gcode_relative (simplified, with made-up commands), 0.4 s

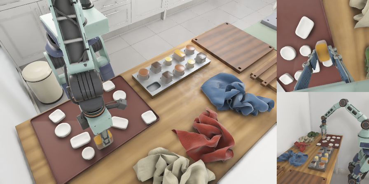R 579 -175 61, 1 0 -100, 100 -7 1, 37. Base. Camera 868 -256 669, -48 40 -78, 62 79 2

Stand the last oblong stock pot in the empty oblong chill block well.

G91 G1 X-18.1 Y67.3 Z35.0 A0.1 B0.0 C0.2 S0.0
